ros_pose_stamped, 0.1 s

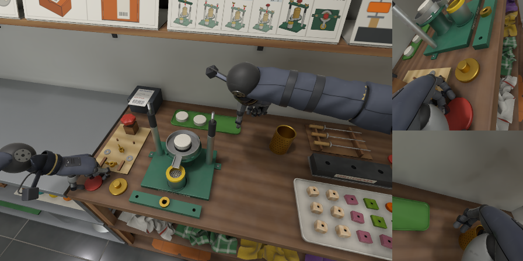R 593 -100 157, 0 0 -100, 81 -58 0, 61, tips 15 9 125, 24 84 125, 6 85 125, -10 40 66, -21 39 60. L 387 377 2, -1 1 -100, -57 82 1, 36, tips 15 -12 112, 15 -81 112, 6 -44 74, -10 -41 66, -21 -40 59. Base. Camera 129 9 574, 68 8 -73, 11 -99 0
right_pose: {position: {x: 0.5926, y: -0.0998, z: 0.1571}, orientation: {x: -0.889, y: -0.458, z: 0.000, w: 0.002}}
right_gripper: {position: 0.0607}
right_thumb: {thumb_x: 0.0152, thumb_y: 0.0088, thumb_z: 0.1245}
right_index: {index_x: 0.0241, index_y: 0.0842, index_z: 0.1254}
right_middle: {middle_x: 0.0061, middle_y: 0.0846, middle_z: 0.1253}
right_ring: {ring_x: -0.0097, ring_y: 0.0399, ring_z: 0.0662}
right_little: {little_x: -0.0215, little_y: 0.0387, little_z: 0.0599}
left_pose: {position: {x: 0.3870, y: 0.3774, z: 0.0020}, orientation: {x: 0.297, y: -0.955, z: -0.006, w: 0.002}}
left_gripper: {position: 0.0355}
left_thumb: {thumb_x: 0.0152, thumb_y: -0.0118, thumb_z: 0.1116}
left_index: {index_x: 0.0150, index_y: -0.0809, index_z: 0.1122}
left_middle: {middle_x: 0.0061, middle_y: -0.0438, middle_z: 0.0738}
left_ring: {ring_x: -0.0101, ring_y: -0.0407, ring_z: 0.0663}
left_little: {little_x: -0.0213, little_y: -0.0396, little_z: 0.0594}
base: {forward: 0.0000, left: 0.0000, turn_left: 0.000}

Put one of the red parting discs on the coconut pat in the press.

right_pose: {position: {x: 0.5835, y: -0.1521, z: 0.1560}, orientation: {x: -0.889, y: -0.458, z: 0.002, w: 0.002}}
right_thumb: {thumb_x: 0.0152, thumb_y: 0.0086, thumb_z: 0.1245}
right_index: {index_x: 0.0241, index_y: 0.0837, index_z: 0.1254}
right_middle: {middle_x: 0.0060, middle_y: 0.0848, middle_z: 0.1253}
right_little: {little_x: -0.0213, little_y: 0.0387, little_z: 0.0600}
left_pose: {position: {x: 0.3867, y: 0.3781, z: -0.0002}, orientation: {x: 0.297, y: -0.955, z: -0.009, w: 0.003}}
left_gripper: {position: 0.0362}
left_thumb: {thumb_x: 0.0153, thumb_y: -0.0121, thumb_z: 0.1117}
left_index: {index_x: 0.0149, index_y: -0.0831, index_z: 0.1132}
left_middle: {middle_x: 0.0061, middle_y: -0.0438, middle_z: 0.0746}
left_ring: {ring_x: -0.0102, ring_y: -0.0409, ring_z: 0.0663}
left_little: {little_x: -0.0210, little_y: -0.0396, little_z: 0.0594}
